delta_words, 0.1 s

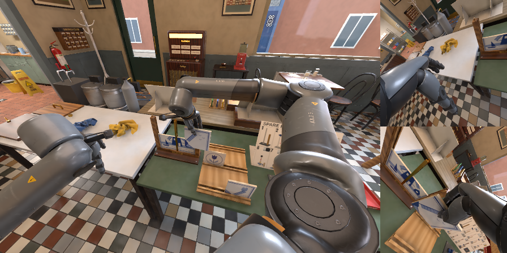R 21 393 473, 29 95 -9, 12 6 99, 1, tips 17 36 123, 24 55 124, 6 52 124, -13 50 121. L -321 365 291, 0 100 0, 53 0 -85, 96, tips 17 13 122, 29 -106 123, 6 -107 125, -18 -107 121. Base. Head -32 38. Camera 726, 0 61 79, 100 0 0

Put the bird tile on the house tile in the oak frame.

R left 22 up 42 away 36 tipaway 0 close 1t505534482i498480490m500488494r500494497 L right 0 B500500500 E501500
